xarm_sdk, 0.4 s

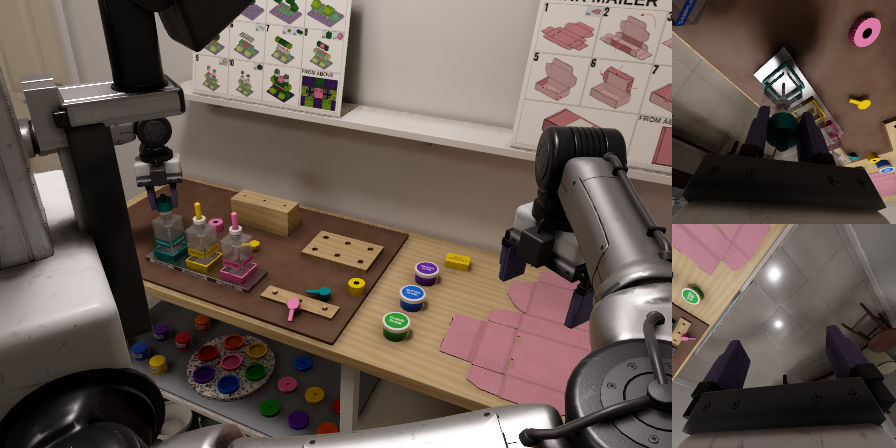R 560 -187 327, 0 0 -100, 0 -100 0, 94. L 274 604 158, -1 -4 -100, 97 -26 0, 35. Base. Camera 70 -513 728, 44 74 -51, 87 -50 1
right.set_servo_cartesian([560.3, -187.2, 326.6, 180.0, 0.0, 0.0])
right.set_gripper_position(850)
left.set_servo_cartesian([273.8, 604.0, 158.4, 180.0, 2.5, 75.0])
left.set_gripper_position(315)
base.move(0.0, 0.0, 0.0)

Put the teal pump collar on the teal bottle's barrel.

left.set_servo_cartesian([273.8, 604.0, 142.3, 179.9, 2.5, 75.0])
left.set_gripper_position(273)
base.move(0.0, 0.1, 0.0)
